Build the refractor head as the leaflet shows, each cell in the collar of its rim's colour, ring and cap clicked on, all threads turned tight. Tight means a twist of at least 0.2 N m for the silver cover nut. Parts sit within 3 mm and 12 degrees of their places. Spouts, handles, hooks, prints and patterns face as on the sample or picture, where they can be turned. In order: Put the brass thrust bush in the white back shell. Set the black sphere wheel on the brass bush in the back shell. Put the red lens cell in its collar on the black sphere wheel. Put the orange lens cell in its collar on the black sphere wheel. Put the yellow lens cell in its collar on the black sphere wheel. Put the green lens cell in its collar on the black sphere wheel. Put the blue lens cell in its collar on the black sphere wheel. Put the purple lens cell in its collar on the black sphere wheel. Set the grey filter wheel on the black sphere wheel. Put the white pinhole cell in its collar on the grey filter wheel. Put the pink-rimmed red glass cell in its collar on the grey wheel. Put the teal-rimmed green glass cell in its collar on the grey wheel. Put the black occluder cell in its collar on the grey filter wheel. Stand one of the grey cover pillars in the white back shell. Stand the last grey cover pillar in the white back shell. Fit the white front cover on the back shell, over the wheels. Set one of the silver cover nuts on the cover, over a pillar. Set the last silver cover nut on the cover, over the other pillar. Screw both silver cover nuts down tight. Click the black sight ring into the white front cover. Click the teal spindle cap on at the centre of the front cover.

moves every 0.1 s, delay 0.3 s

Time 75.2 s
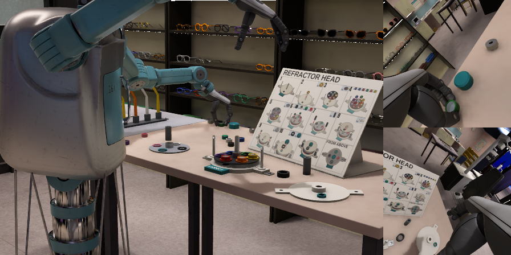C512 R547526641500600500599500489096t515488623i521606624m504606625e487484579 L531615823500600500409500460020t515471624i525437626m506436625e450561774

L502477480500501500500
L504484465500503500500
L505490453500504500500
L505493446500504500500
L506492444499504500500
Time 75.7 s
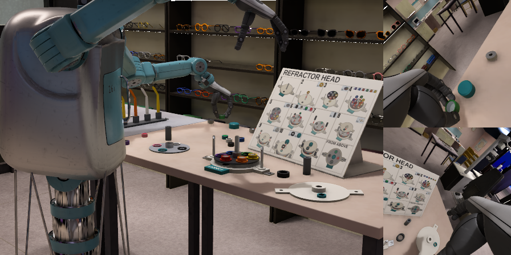C512 R547526641500600500599500489096t515488623i521606624m504606625e487484579 L532604817500600501408500460020t515471624i525437626m506436625e445560776

L506492443499504500500
L506493442499504500500
L506493442499505500500
L506492443500505500500
L506492444500504500500
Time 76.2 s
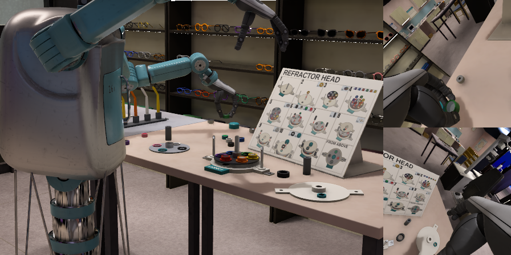C512 R547526641500600500599500489096t515488623i521606624m504606625e487484579 L535600788500600501406500467020t515471624i525437626m506436625e441565773

L506493444499504500500
L506493443499505500500
L505492443499505500500
L505492444499504500500
L506492445500504500500
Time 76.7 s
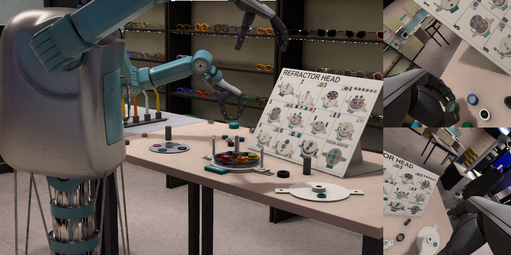C512 R547526641500600500599500489096t515488623i521606624m504606625e487484579 L538596757500600501403501475020t515471624i525437626m506436625e447568770

L506493446500504500500
L506493445499504500500
L506492444499504500500
L506492444500505500500
L506492443500505500500
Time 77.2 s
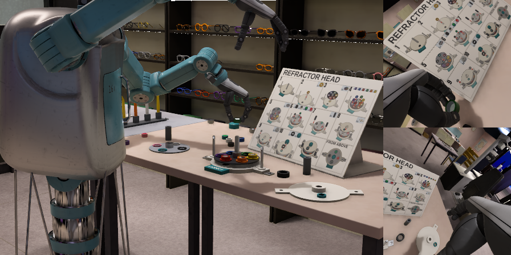C512 R547526641500600500599500489096t515488623i521606624m504606625e487484579 L540592727501600501402501482020t515471624i525437626m506436625e463574760

L505493444499504500500
L505494449499504500500
L504498456500504500500
L503511468
L502524480499501500500
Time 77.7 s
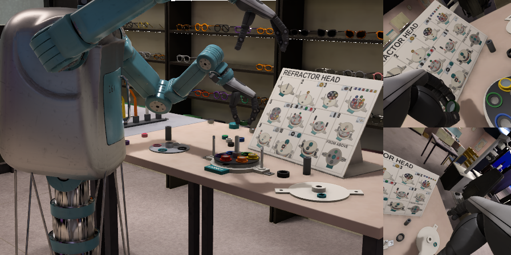C512 R547526641500600500599500489096t515488623i521606624m504606625e487484579 L543588697501600500401501490020t515471624i525437626m506436625e479578741

L501533491
L500535498
L499528500
L500518500
L500508500i498508498
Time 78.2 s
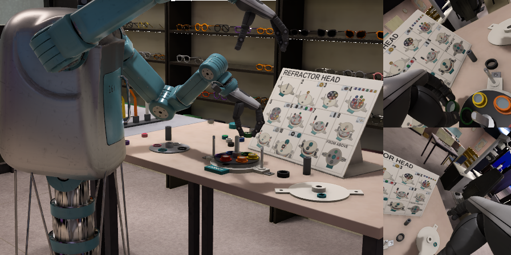C512 R547526641500600500599500489096t515488623i521606624m504606625e487484579 L544598685500600500400500493020t515471624i525437626m506436625e477582735

hold
hold
hold
L500505501501500500500
L500509501t501492498i499506498m500503499
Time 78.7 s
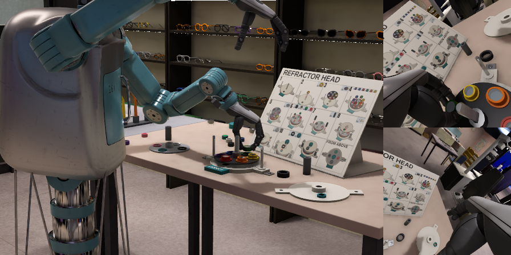C512 R547526641500600500599500489096t515488623i521606624m504606625e487484579 L544605685500600500400500493020t515471624i524437626m506436625e475583735

L500507501t500497500i500502500m500501500
Lt500501500i500499500m500499500
Lt500501500i500498500m500498500
Lt500501500i500498500m500498500
Lt500502500i500498500m500497500
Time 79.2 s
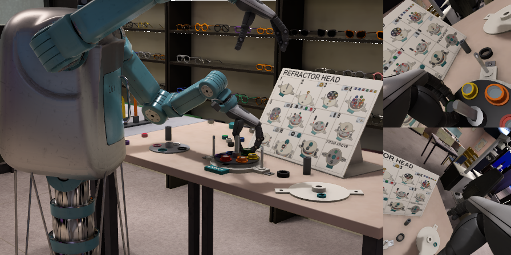C512 R547526641500600500599500489096t515488623i521606624m504606625e487484579 L544607685500600501400501493021t515472625i524437626m506436625e474584736

Lt500505500i500493500m500495500
Lt501506500i500492500m500494500
Lt501504500i500494499
Li500498499
hold
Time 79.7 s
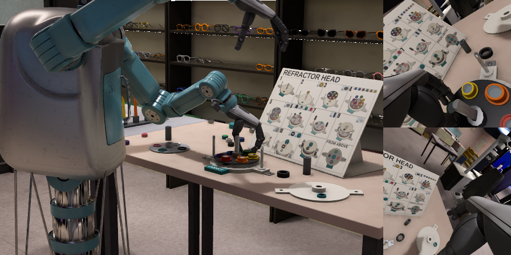C512 R547526641500600500599500489096t515488623i521606624m504606625e487484579 L544607685500600500400501493030t514476625i524431626m506431625e474584736

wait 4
Ri501500500
Ri502500500m501500500
Rm502500500
Rm502500500
hold
Ri501500500
hold
hold
L500489500
L500476500
L501464500
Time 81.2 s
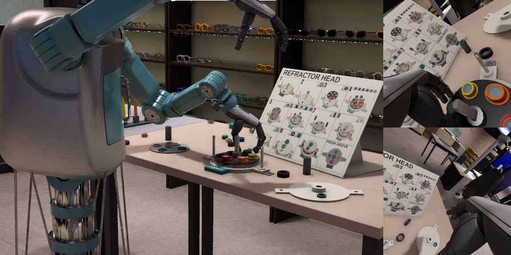C512 R547526641500600500599500489096t515488623i524605624m506606625e487484579 L544607685500600500400500493036t515479625i524428625m506428625e474584736

L501457501e521485497
L505456509
L509459519
L512459527500500501500
L514456531
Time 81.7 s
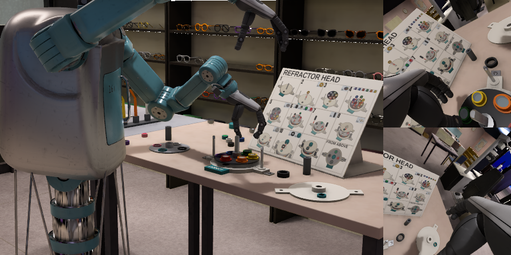C512 R547526641500600500599500489096t515488623i524605624m506606625e487484579 L545591686501600500400501493036t515479625i524428625m506428625e482578735

L514454532
L514454531e517464522
L515454531e515454531
L515454532e510450532
L514454532e505450528
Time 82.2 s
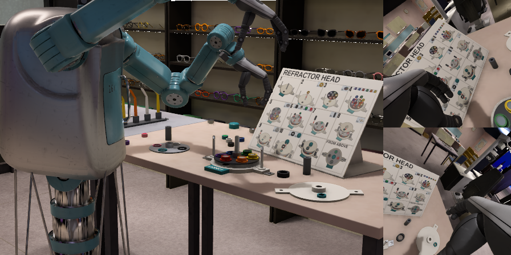C512 R547526641500600500599500489096t515488623i524605624m506606625e487484579 L551568701500600500400500493036t515479625i524428625m506427625e492564742

L513456530e502452524
L512461527e500458519
L510468523e500469511
L507478516
L505487509
